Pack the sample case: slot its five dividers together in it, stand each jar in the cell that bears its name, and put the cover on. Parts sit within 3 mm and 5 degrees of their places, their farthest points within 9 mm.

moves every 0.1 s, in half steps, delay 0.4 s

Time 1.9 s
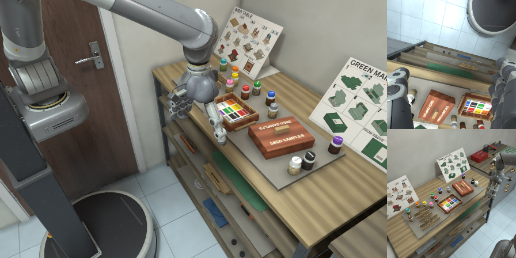C541 R501628406500600500435500576152t500408676i530590678m500590678r470590678e409522407

hold
B500500497
B500500488
B500500475
R499500498 B500500462
B500500452
R498500498 B500500443
B500500436
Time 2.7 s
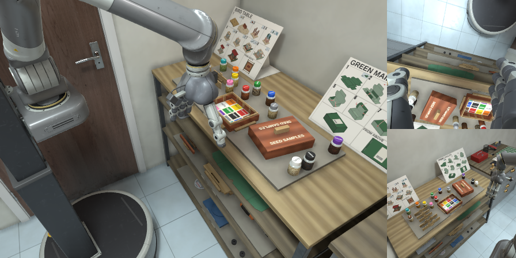C541 R499628401500600500438500579152t500408676i530590678m500590678r470590678e408522405

R500500498 B500500430
B500500427
B500500425
B500500425
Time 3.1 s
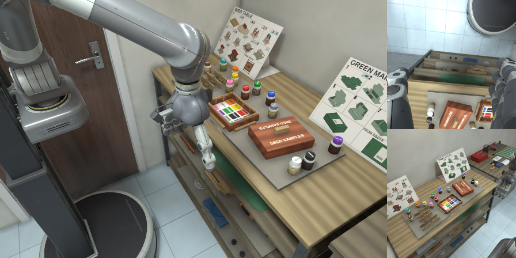C541 R490628373500600500455500589152t500408676i530590678m500590678r470590678e402522397

B500500428
B500500433
B500500440
B500500448
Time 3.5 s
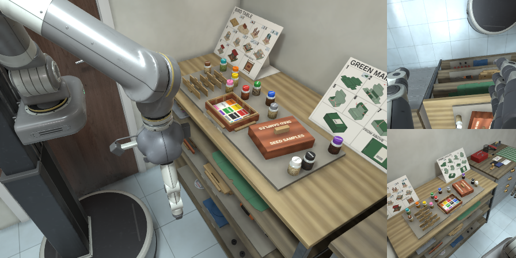C541 R472628344500600500477500597152t500408676i530590678m500590678r470590678e392522388

B500500458
R501500502 B500500469
B500500480
hold
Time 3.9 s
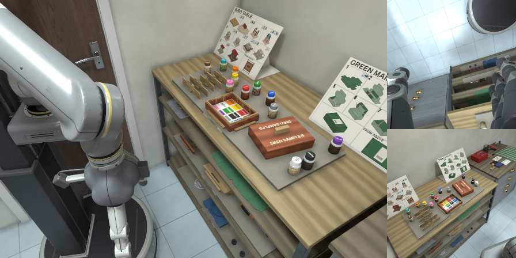C541 R454628326500600500494500600152t500408676i530590678m500590678r470590678e382522382

R503498503 B506500499
B518500501
R504502500 B530500501
B541500501
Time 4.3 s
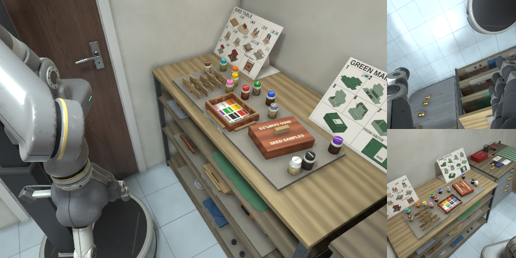C541 R448628321500600500499500600152t500408676i530590678m500590678r470590678e378522381

B550500501
B556500501
R503500501 B561500501
B562500500
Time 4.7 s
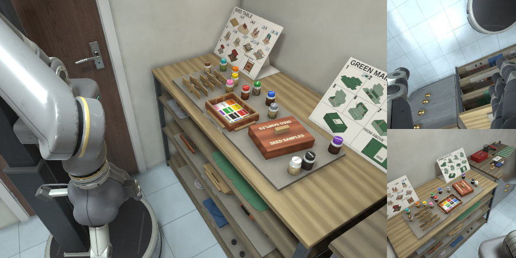C541 R463628322500600500499500600152t500408676i530590678m500590678r470590678e391522381

B562500500
B558500500
B553500501
B544500501
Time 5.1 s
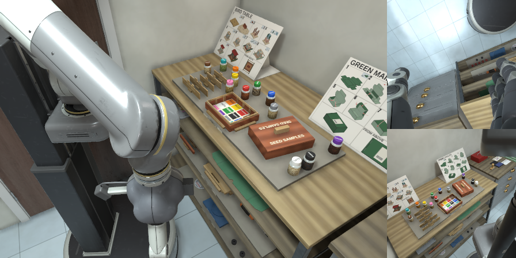C541 R488628322500600500499500600152t500408676i530590678m500590678r470590678e417522381

B535500500
B523500500
B511500500
B502500507
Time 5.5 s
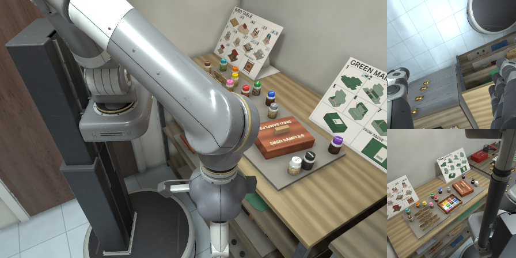C541 R512628323500600500499500600152t500408676i530590678m500590678r470590678e441522382

B499500521
B500500539
R506500504 B500500553
B500500559
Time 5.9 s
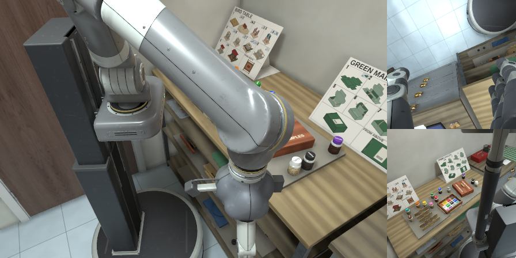C541 R519628324500600500497500600152t500408676i530590678m500590678r470590678e448522382

B500500556
B500500547
B500500533
B500500515
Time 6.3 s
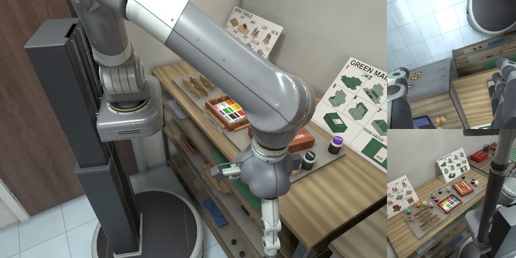C541 R534628338500600500483500599152t500408676i530590678m500590678r470590678e456522385

R497500496
R497500496
hold
hold
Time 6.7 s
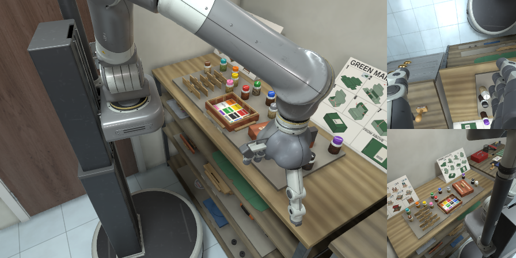C541 R544628350500600500473500596152t500408676i530590678m500590678r470590678e461522389

E501500
E516502
E545505
E576509
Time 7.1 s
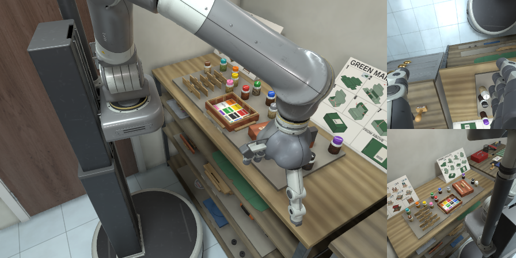C541 R544628349500600500473500596152t500408676i530590678m500590678r470590678e461522389

E595512
E594512
E573509
hold
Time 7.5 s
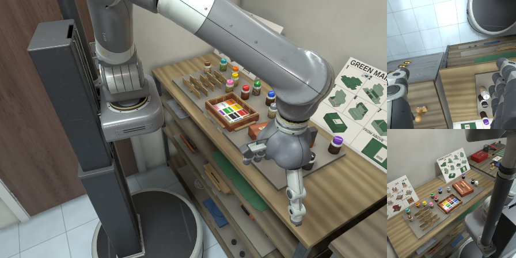C541 R544628349500600500473500596152t500408676i530590678m500590678r470590678e461522389

hold
hold
hold
hold
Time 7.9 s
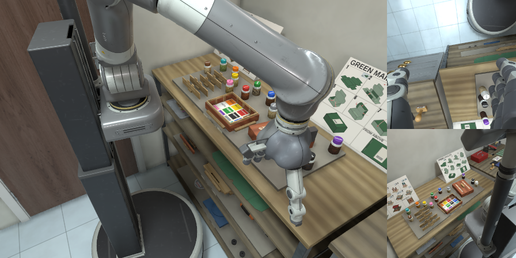C541 R544628349500600500473500596152t500408676i530590678m500590678r470590678e461522389

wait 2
R496502516500504500500t500507500i500493500m500493500r500493500
R492506536500506500500t500512500i500488500m500488500r500488500
R487510561500512500500t500511500i500489500m500489500r500489500
R482512583501516498500t500509499i500490499m500490499r500490499
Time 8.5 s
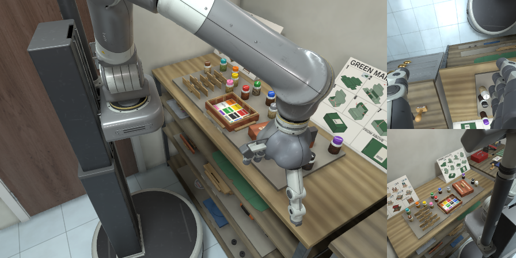C541 R544628349500600500473500596152t500408676i530590678m500590678r470590678e461522389

R481514598503518499500t500507499i500490499m500490499r500490499
R480516600502518501500t500507500i500489500m500489500r500489500
R480516600502518501500t500507500i500488500m500488500r500488500
R480516600503518499500t500507500i500488500m500488500r500488500
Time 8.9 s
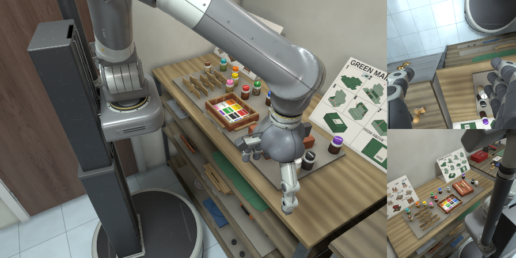C541 R541630359500600500480500598135t500419677i530578679m500578679r470578679e459517396

R478516599503518499500t500508500i500488500m500488500r500488500
R478516599504518500500t500508499i500488500m500488500r500488500e488484551
R480516600504518500500t500509499i500488500m500488500r500488500e489486549
R479516597503518499500t500510500i500488500m500488500r500488500
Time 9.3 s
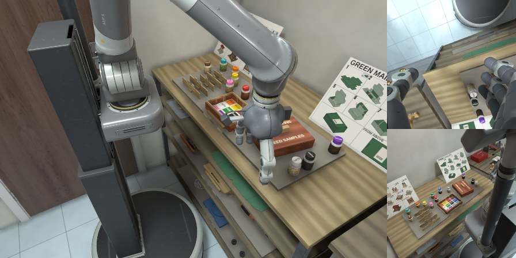C541 R537634385501600501496499600110t500428676i530562678m500562678r470562678e457511410

R480516600503518499500t500511500i500488500m500488500r500488500
R480516600503518499500t500511500i500488500m500488500r500488500
R481516598504518501500t500511500i500488500m500488500r500488500
R478518599504518501500t500511500i500488500m500488500r500488500
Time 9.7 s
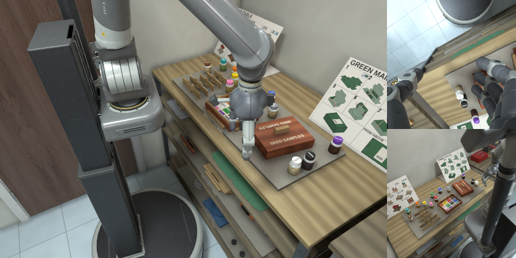C541 R532637404502600502509498600089t500436676i530549678m500549678r470549678e455507423

R480518600503518499500t500512500i500488500m500488500r500488500
R480516600503520499500t500512500i500488500m500488500r500488500
R480516600504518500500t500512500i500488500m500488500r500488500
R481516598504518500500t500512500i500490500m500490500r500490500
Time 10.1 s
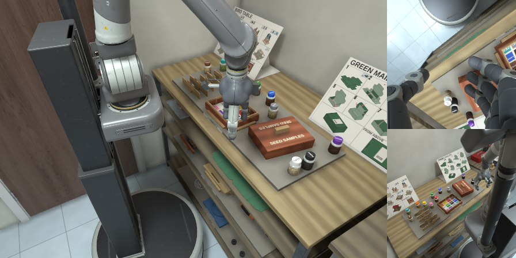C541 R528641426502600503524497597063t500448676i530535678m500535678r470535678e453506435

R481516598503518499500t500512500i500495500m500495500r500495500
R480518600503518499500t500513500i500496500m500496500r500496500
R482516594504518500500t500513500e531504471
R485516589504516500500i500499500m500499500r500499500e543506467
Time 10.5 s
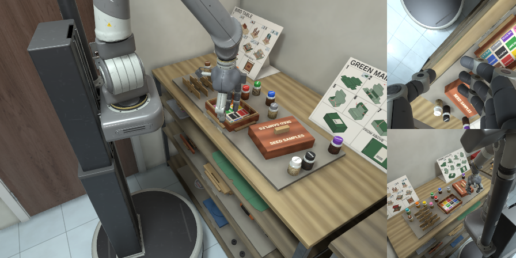C541 R523645451503600503540496592032t500463676i530519678m500519678r470519678e451505441

R485516587503516499500t500507497i500495498m500495498r500495498e555510468
R484516590503518499500t500504500i500499500m500499500r500499500e566516474
R482516594504518500500t500506498i500497499m500497499r500497499e570520485
R481516593504518500500t500511496i500495498m500495498r500495498e575522499
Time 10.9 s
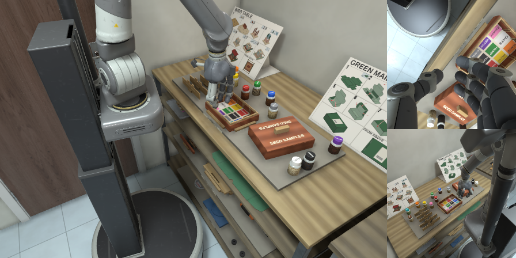C541 R519648470504600504550495586016t500476676i530516678m500516678r470516678e458506437

R480516595503520499500t500500501i500501500m500501500r500501500e579526512
R481516598503520499500t500498502i500503501m500503501r500503501e582532521
R482516596503518499500e574534535
R481514591503518499500e553528551
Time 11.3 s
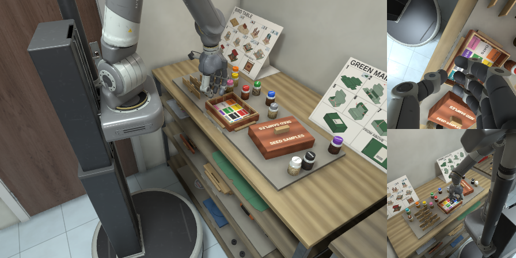C541 R515652490505600504561493579007t500483675i530513677m500513677r470513677e473511434

R480514589503518499500e538524562
R479514593503518499500
R479516597503518499500
R480516600503518499500
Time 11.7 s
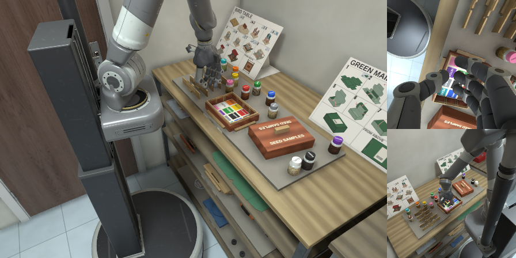C541 R510656514507600504573492568008t500483676i530515678m500515678r470515678e489518442

R481516598503520499500
R481518593504520500500e516536575
R482522583503516499500e514536568
R490528552503508499500e511530549
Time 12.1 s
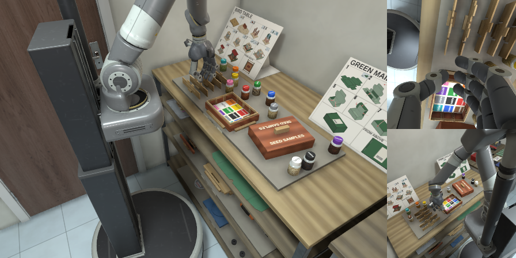C541 R506659533508600504581491559009t500483676i530515678m500515678r470515678e496524460

R496530522503502499500e507520526
R499516504e503508510
hold
hold
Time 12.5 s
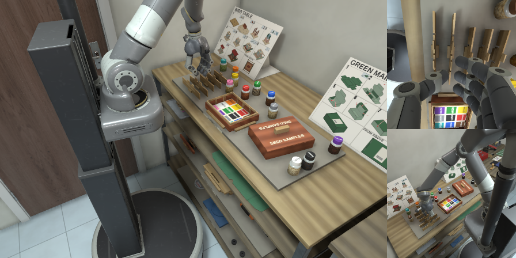C541 R502664552508600504588491547009t500483676i530515678m500515678r470515678e499532475

R501502498
R501512498
R500522500
R499534502
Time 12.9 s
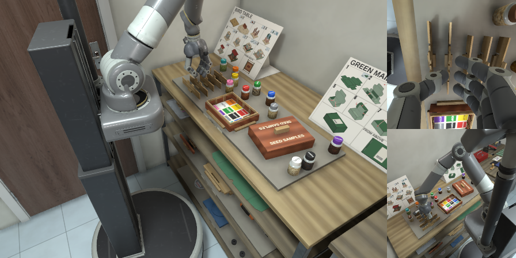C541 R502667554509599505588490547009t500483676i530515678m500515678r470515678e500533476

R499544502501500498500
R500542500
R498534499t500504500i500496500m500496500r500496500
R501526498t500505500
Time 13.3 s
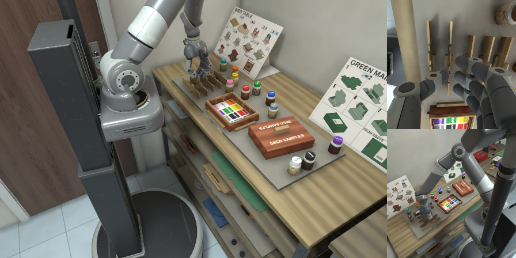C541 R502672554509599505588490547009t500483676i530515678m500515678r470515678e501535479

R500520500t500505500i500495500m500495500r500495500
R500512500t500505500i500495500m500495500r500495500e508510501
Rt500499500i500499500m500495500r500499500e508506497
Rt500504498i500499499m500499499r500499499
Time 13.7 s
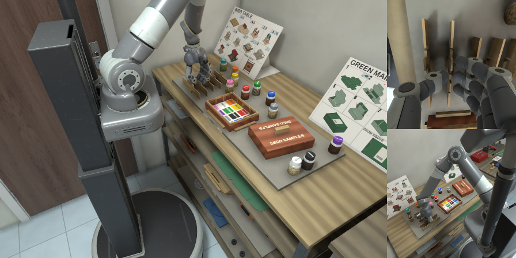C541 R502680554510599505588489547006t500484676i530513678m500513678r470513678e502539483

Rt500509496i500497498m500498498r500497498
Rt500513494i500495497m500496497r500495497
Ri500495498r500495498
R500496500m500495498
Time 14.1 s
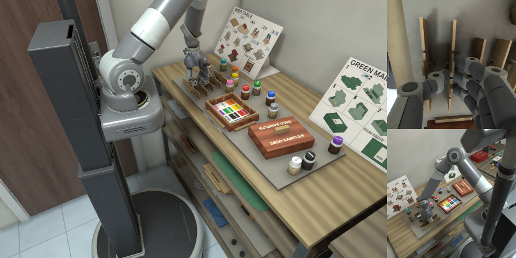C541 R502681554510599505588489547001t500486677i530511678m500510679r470511678e503541483

R500484500t500510496
R500468500r500494498
R500446500
R501430498
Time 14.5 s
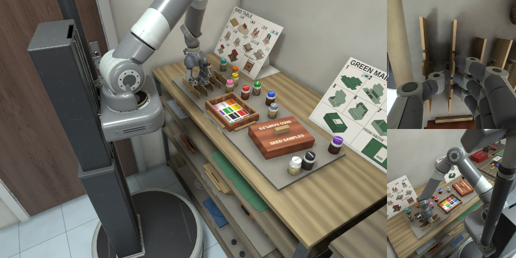C541 R502681554510599505588489547000t500488675i530510678m500510678r470511678e503541483

R507428488
R518436477
R537458454
R552482432501500503500e509480433
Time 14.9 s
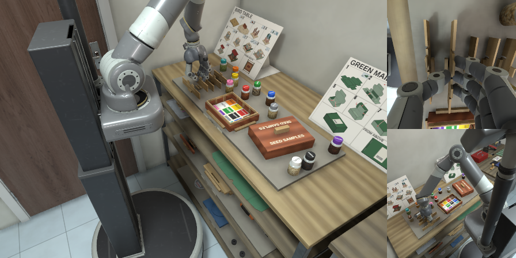C541 R502670554510599505588489547000t500488675i530511678m500510678r470510678e500534478

R561496421e514486430
R563500417502500501500e508486435
R559500420e505490438
R561500421
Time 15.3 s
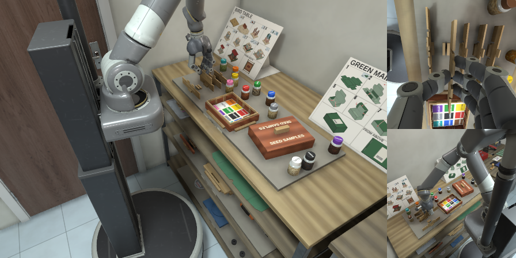C541 R511661542509599506588489547000t500488675i530511678m500510678r470510678e498527465

R564500420499500502500
R562500419
R559500420502500501500
R559504422
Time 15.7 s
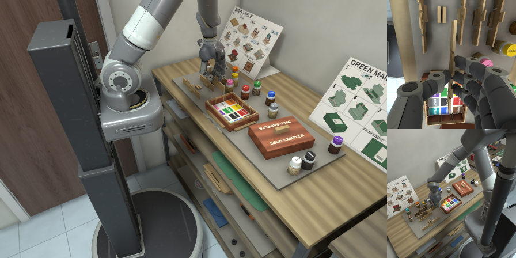C541 R525661524509599507588489547000t500488675i530511678m500510678r470510678e499525451

R556516428e515512452
R549528440
R529534464
R509532488
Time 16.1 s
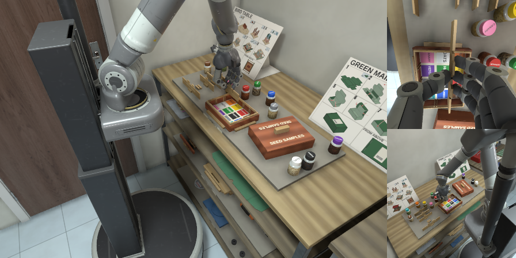C541 R536661508508599508588489547000t500488675i530511678m500510678r470510678e500524438

R500520500
hold
hold
hold
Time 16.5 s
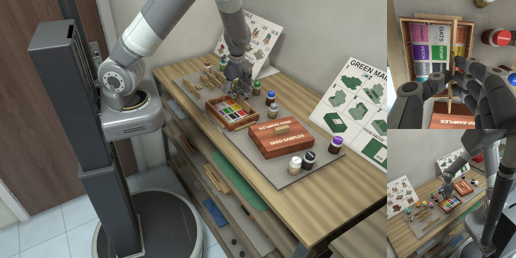C541 R543668500508599508588489547000t500488675i530511678m500510678r470510678e505528433

hold
hold
R497504501
R497510503502500501500
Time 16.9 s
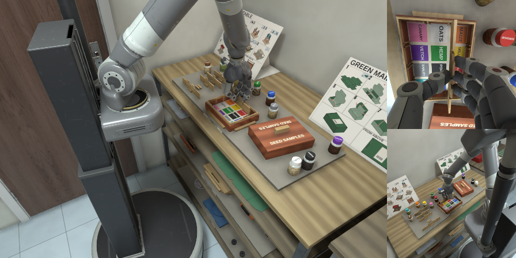C541 R543669500508599508588489547000t500488675i530511678m500510678r470510678e505529434

R497510503
R500508500
R502504494
R506502491
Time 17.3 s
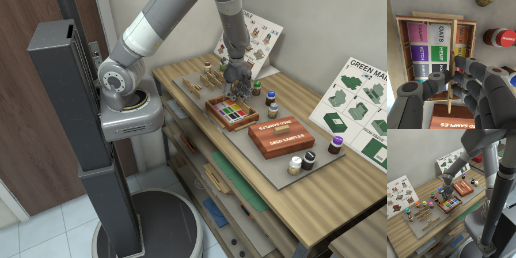C541 R543670500508599508588489547000t500488675i530511678m500510678r470510678e506529434

R505506493498500499500
R501508498496500499500
R500512500494500498500
R497514501
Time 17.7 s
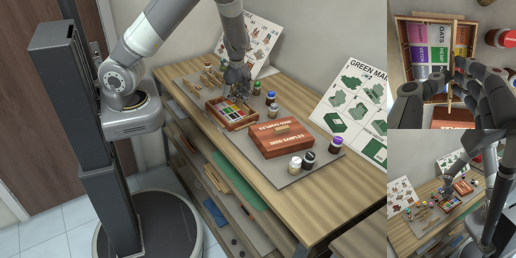C541 R543671499508599509588489547000t500488675i530511678m500510678r470510678e506530434

R497514501498500499500
R499514502
hold
hold
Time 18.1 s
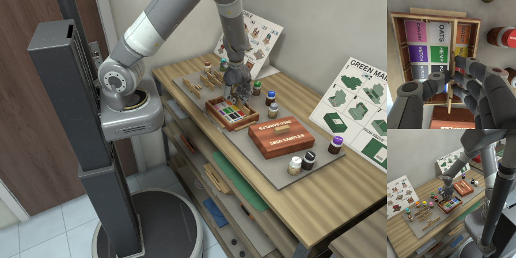C541 R543673499509599506588489547000t500488675i530511678m500510678r470510678e507530437

hold
R500510500
R500520500
R500524500i500494498
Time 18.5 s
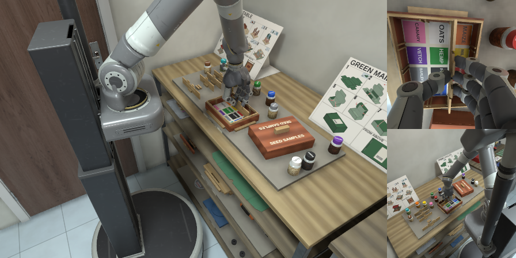C541 R543675500509599505587490547000t500488675i530511678m500510678r470510678e508531438

R500520500t500508497i500495498m500496498r500496498
R500512500t500503499i500498499m500499499r500499499
R501506498t500499500i500501500m500501500r500501500
Rt500498500i500503500m500502500r500502500
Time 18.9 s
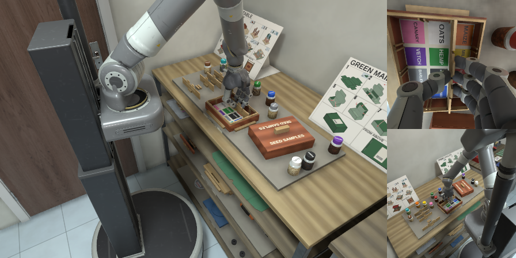C541 R543679500509599506587490547000t500488675i530511678m500510678r470510678e510533440

Rt500497500i500504500m500503500r500503500
Rt500497500m500503500r500503500
Rm500502500
hold
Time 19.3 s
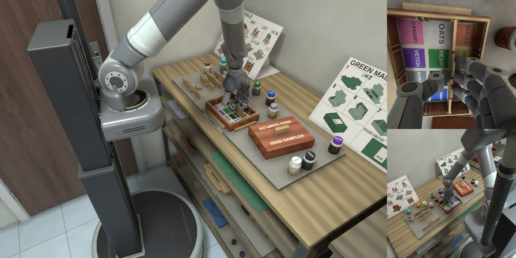C541 R543681499509599506587489547002t500486676i530512678m500512678r470512678e511534441

Rt500499500m500501500r500501500
Rt500499500
R500490500t500499500
R500474500
R497454503e477480482
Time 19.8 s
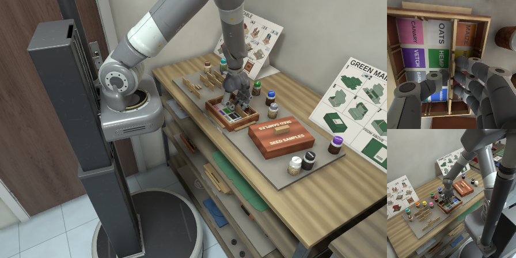C541 R543681499509599506587489547008t500484676i530515678m500515678r470515678e511534441

R491434507e466470478
R476438523e462468494
R451460548e470476522
R433482566e481484542
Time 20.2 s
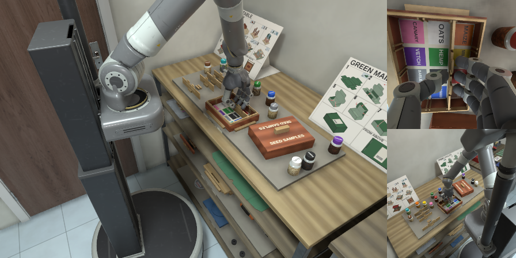C541 R543675500509599506587489547009t500483676i530515678m500515678r470515678e508531438

R426494574e488490551
R424500573e490496554
R425500571e490500554
R425500571e491502555
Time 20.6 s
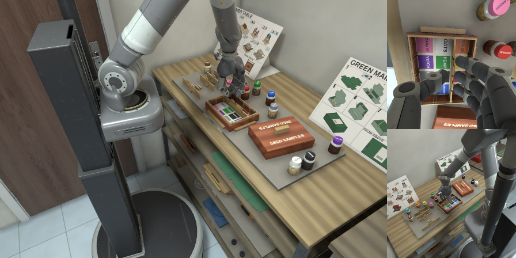C541 R533665509509599506587489547009t500483676i530515678m500515678r470515678e501525442

R425500571e491504557
R427500572e491506557
R427498572e491508557
R425500570500502500500e490512558
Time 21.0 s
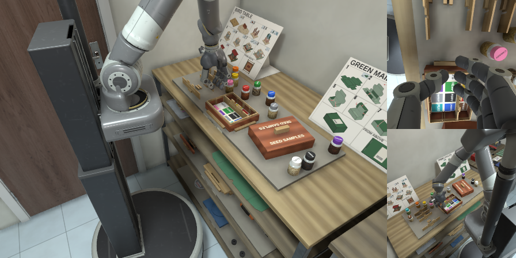C541 R514665527509599505587489547009t500483676i530515678m500515678r470515678e498525455

R428504568
R445514554
R471526530
R490524509
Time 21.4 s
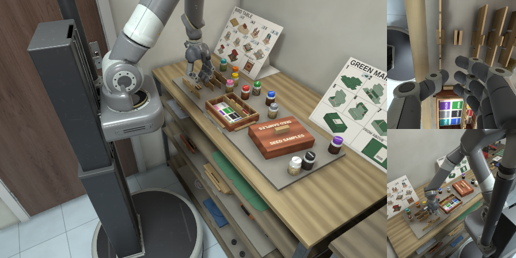C541 R498665543510599505588489546009t500483676i530515678m500515678r470515678e496527468

hold
hold
R501500498
hold
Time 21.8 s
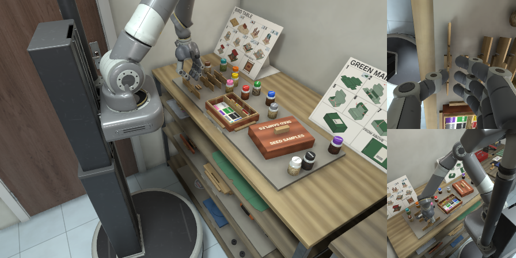C541 R492670549509599505588490546009t500483676i530515678m500515678r470515678e495530477

R500508500
R501522498500498500500
R501534498
R499538497
